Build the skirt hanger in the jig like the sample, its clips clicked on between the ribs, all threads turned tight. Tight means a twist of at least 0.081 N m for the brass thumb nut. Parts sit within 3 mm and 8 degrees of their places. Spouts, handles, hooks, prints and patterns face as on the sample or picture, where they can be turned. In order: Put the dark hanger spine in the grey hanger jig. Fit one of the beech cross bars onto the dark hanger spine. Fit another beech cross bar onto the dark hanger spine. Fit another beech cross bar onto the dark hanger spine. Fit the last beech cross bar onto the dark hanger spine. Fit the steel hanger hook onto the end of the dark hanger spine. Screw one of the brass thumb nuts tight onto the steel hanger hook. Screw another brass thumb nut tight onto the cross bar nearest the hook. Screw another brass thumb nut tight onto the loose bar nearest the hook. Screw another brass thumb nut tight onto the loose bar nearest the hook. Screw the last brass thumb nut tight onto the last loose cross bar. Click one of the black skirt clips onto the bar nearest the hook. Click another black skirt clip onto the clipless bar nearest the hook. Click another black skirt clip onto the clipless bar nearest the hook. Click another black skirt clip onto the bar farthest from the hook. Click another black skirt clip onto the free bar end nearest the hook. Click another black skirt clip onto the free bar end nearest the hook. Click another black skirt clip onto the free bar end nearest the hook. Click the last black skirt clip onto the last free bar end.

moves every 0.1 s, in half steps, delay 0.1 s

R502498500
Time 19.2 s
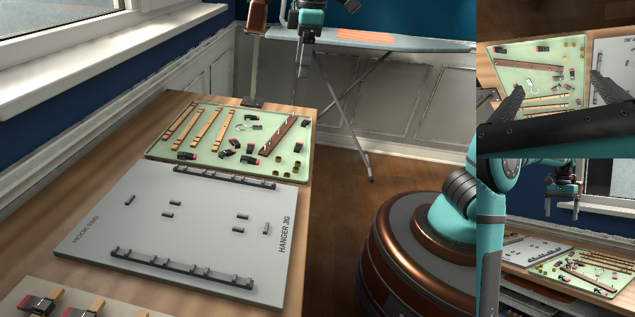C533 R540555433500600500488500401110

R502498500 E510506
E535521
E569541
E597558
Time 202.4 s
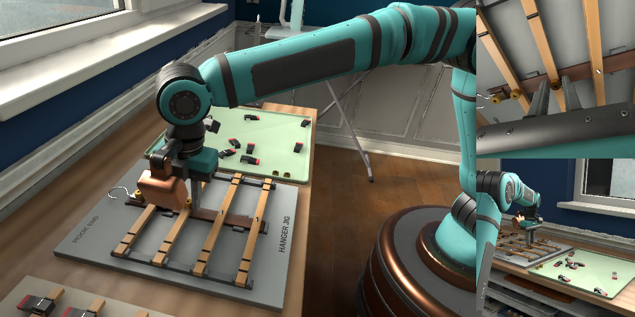C533 R480607371500600500599500490023

R500496502500366500500
R502496502500366500500
R502498501500366500500
R502498501500366500500
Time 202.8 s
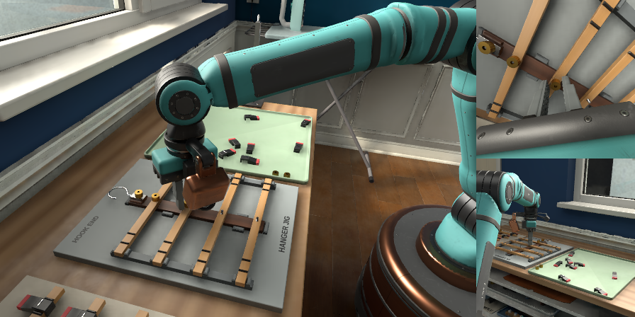C533 R480607371500600500581500559023

R501496501500366500500
R501496502500374500500
R503496501500414500500
R502498502500458500500
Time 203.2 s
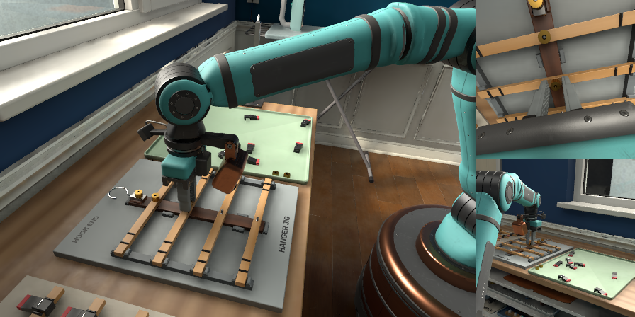C533 R479607371500600500514500599023

hold
hold
hold
R502496502500500500488
hold
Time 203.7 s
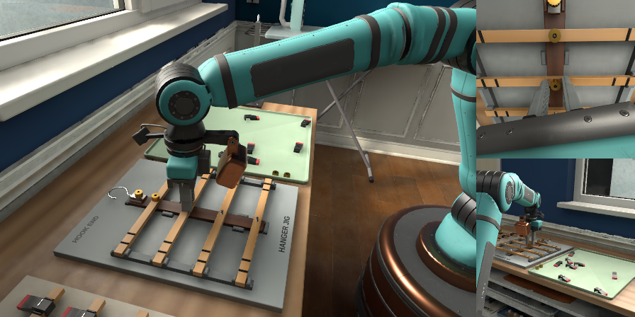C533 R480607371500600500504500600023

hold
hold
R502496500500524500500
R502496500500570500495
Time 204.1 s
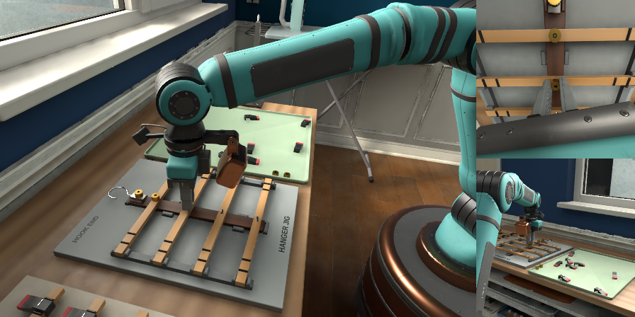C533 R480607371500600500504500600014

R502496502500608500500
R502496502500628500500
R503496501500632500500
R501496502500634500500
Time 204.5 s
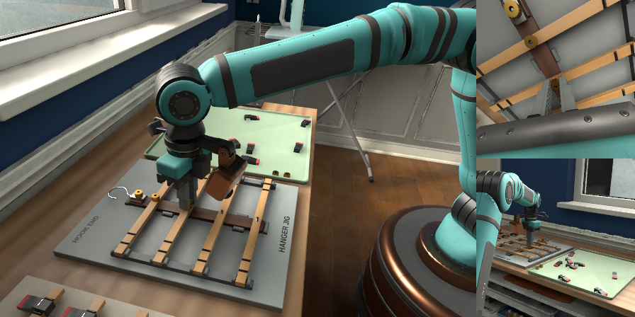C533 R480607371500600500555500583014

R501496501500634500500
R502496501500634500500
R503496503500632500500
R502496502500632500500
